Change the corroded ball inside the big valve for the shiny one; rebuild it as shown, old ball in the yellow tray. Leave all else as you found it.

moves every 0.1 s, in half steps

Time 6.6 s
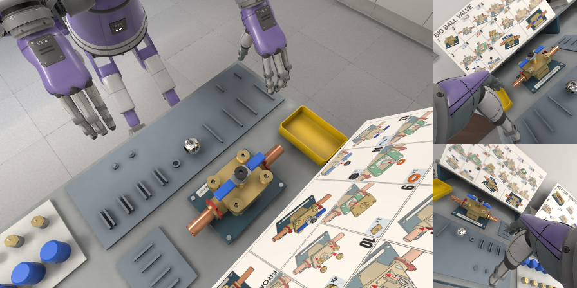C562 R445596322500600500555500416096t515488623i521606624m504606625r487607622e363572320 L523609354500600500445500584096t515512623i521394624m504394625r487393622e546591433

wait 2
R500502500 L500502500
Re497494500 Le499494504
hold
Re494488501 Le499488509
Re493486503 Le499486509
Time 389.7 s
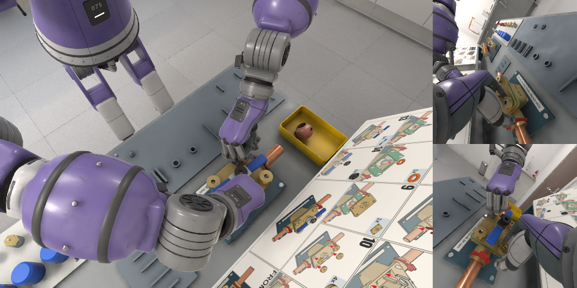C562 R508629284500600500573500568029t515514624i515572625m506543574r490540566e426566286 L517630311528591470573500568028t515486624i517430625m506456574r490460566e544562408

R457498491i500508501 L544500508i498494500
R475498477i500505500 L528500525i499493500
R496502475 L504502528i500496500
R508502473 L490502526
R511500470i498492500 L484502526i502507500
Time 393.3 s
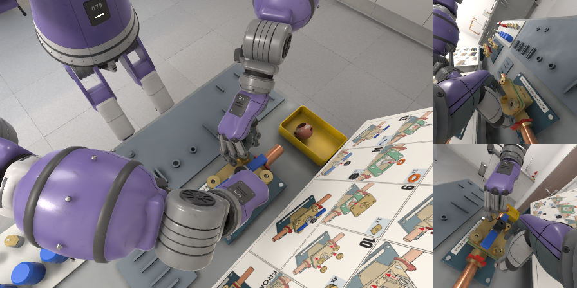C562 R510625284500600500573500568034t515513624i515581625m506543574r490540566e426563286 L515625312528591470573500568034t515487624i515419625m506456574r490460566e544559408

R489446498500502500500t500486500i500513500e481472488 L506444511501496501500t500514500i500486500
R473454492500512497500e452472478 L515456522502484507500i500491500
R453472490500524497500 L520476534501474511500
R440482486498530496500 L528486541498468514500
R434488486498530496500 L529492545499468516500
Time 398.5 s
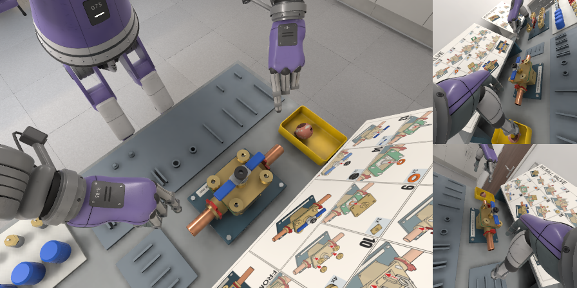C562 R472609275507599493599494513057t515497624i515595625m506543574r490540566e372551282 L534611341514598485511513599058t515502624i515404625m506456574r490460566e542555445

hold
hold
hold
hold
hold
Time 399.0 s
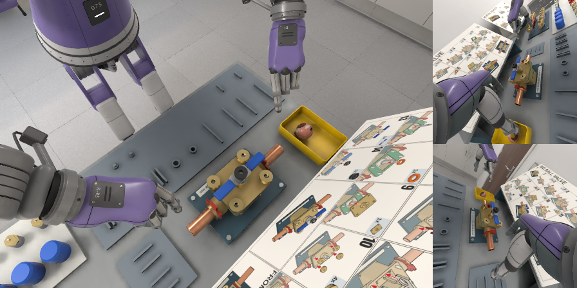C562 R472609275507599493599494513057t515497624i515595625m506543574r490540566e372551282 L534611341514598485511513599058t515502624i515404625m506456574r490460566e542555445

done
